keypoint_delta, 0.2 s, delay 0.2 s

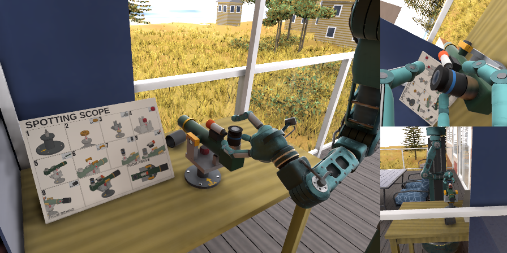R 144 338 622, -53 19 83, 10 98 -16, 68, tips 0 -42 152, 37 21 152, -37 21 153. Base. Camera 589, 2 46 89, 100 -4 0

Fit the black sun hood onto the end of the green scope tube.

R494451503509481508505519498t500490500i508505500m492505500
